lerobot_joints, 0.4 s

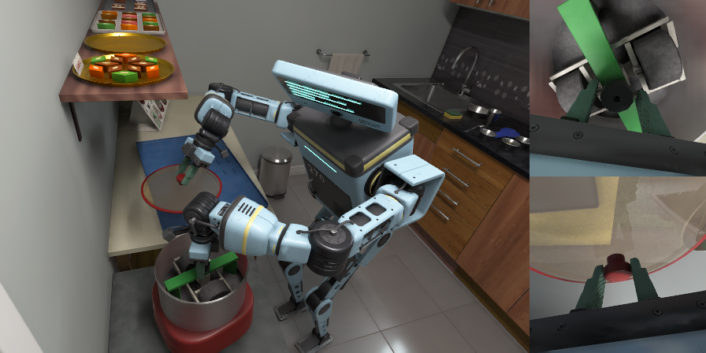R joints 124 45 -86 114 -112 81 -116, 567 -175 248, 57 7 -82, -12 99 0, 34. L joints 116 17 -89 69 90 -90 -159, 601 93 134, 0 -1 -100, -53 -85 1, 52. Torso joints 409. Base. Camera 804 648 870, -45 -68 -58, -86 49 10
{"right_j1.pos": 124.2, "right_j2.pos": 44.9, "right_j3.pos": -85.7, "right_j4.pos": 114.4, "right_j5.pos": -112.5, "right_j6.pos": 80.7, "right_j7.pos": -116.2, "right_grip.pos": 31, "left_j1.pos": 116.2, "left_j2.pos": 16.7, "left_j3.pos": -89.4, "left_j4.pos": 69.2, "left_j5.pos": 90.0, "left_j6.pos": -90.3, "left_j7.pos": -159.4, "left_grip.pos": 47, "t1.pos": 408.7, "forward.pos": 0.0, "left.pos": 0.0, "turn_left.pos": 0.0}

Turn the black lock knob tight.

{"right_j1.pos": 124.2, "right_j2.pos": 44.0, "right_j3.pos": -85.7, "right_j4.pos": 114.2, "right_j5.pos": -112.7, "right_j6.pos": 80.9, "right_j7.pos": -115.5, "right_grip.pos": 23, "left_j1.pos": 118.2, "left_j2.pos": 16.7, "left_j3.pos": -87.9, "left_j4.pos": 69.1, "left_j5.pos": 91.1, "left_j6.pos": -92.9, "left_j7.pos": -159.4, "left_grip.pos": 47, "t1.pos": 408.8, "forward.pos": 0.0, "left.pos": 0.0, "turn_left.pos": 0.0}
